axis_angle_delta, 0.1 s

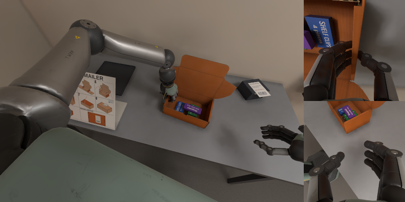R 468 -301 179, 35 66 -67, 89 -47 0, 44, tips 0 -31 145, 23 30 147, 0 30 146, -23 30 146. L 603 130 58, 21 -8 -97, 2 100 -8, 3, tips 0 13 144, 23 -8 146, 0 -8 146, -23 -8 146. Base. Head 24 54. Camera 120 29 690, 53 24 -81, 41 -91 0

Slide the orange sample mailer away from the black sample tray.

right position: 0.0 -0.1 -0.1; gripper: 4.4; thumb: 0.0 -0.1 0.0; index: 0.0 0.1 0.0; middle: 0.0 0.0 0.0; ring: 0.0 0.1 0.0
left position: 0.0 -0.1 0.0; rotation: 0.86 0.41 0.30 0.1; gripper: 0.0; thumb: 0.0 -2.8 -1.6; index: 0.0 1.5 -0.7; middle: 0.0 1.7 -0.8; ring: 0.0 1.4 -0.7
base: 0.2 -6.0 3.6
head: -0.1 0.0
